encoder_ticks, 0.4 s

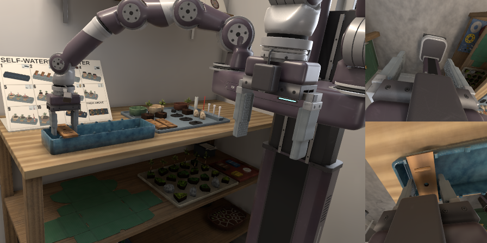R joints 40 72 12 50 0 45 49, 467 -530 62, 0 0 -100, -100 -1 0, 56. L joints -4 14 18 118 0 29 4, 378 167 251, 0 0 -100, 0 -100 0, 94. Torso joints 841. Base. Camera 753 381 380, -64 -72 -27, -76 64 10
2504,2871,2188,2617,2050,2564,2611,56,2006,2210,2257,3390,2047,2383,2091,94,841,0,0,2048

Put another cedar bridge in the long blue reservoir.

2504,2846,2192,2635,2050,2567,2611,53,2007,2210,2257,3390,2048,2382,2090,94,841,0,0,2048
